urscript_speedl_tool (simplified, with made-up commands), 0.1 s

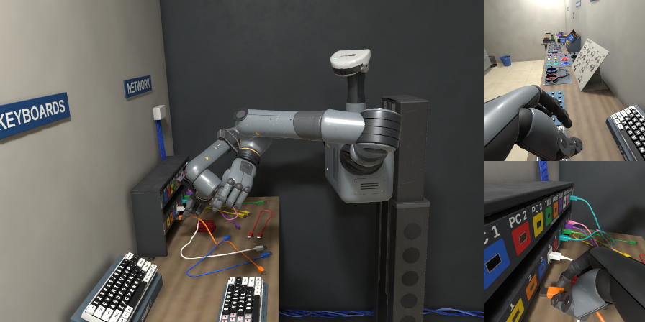R -230 565 1452, -54 84 9, 15 0 99, 0, tips 22 38 124, 25 63 125, 6 44 75, -13 40 67. L -79 383 1043, -54 84 -7, -12 0 99, 9, tips 25 -28 124, 25 -64 125, 6 -43 75, -13 -40 67. Base. Camera 674, -1 25 97, 100 5 0

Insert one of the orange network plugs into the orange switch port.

right: speedl(in_tool([0.018, -0.009, 0.007, -0.21, 0.04, 0.18]), a=5)
right: rq_move(255)
right: set_thumb([0.000, 0.000, 0.000])
right: set_index([0.000, 0.000, 0.000])
right: set_middle([0.000, 0.000, 0.000])
right: set_ring([0.000, 0.000, 0.000])
left: speedl(in_tool([0.000, 0.000, 0.000, 0.00, 0.00, 0.00]), a=5)
left: rq_move(232)
left: set_thumb([0.000, 0.000, 0.000])
left: set_index([0.000, 0.000, 0.000])
left: set_middle([0.000, 0.000, 0.000])
left: set_ring([0.000, 0.000, 0.000])
set_base([0.000, 0.000, 0.00])
